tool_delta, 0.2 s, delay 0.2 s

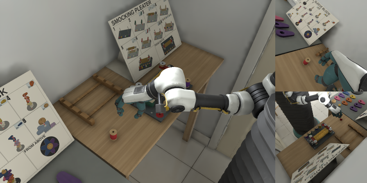R -7 689 566, -15 99 3, -97 -16 19, 40, tips 15 19 124, 23 74 126, 6 74 125, -10 40 66, -21 39 59. Base. Camera 789, 2 71 70, 100 -3 0

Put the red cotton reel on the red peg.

R547542530498501492499t500500500i500500500m500500500r500500500l500500500 B500500500
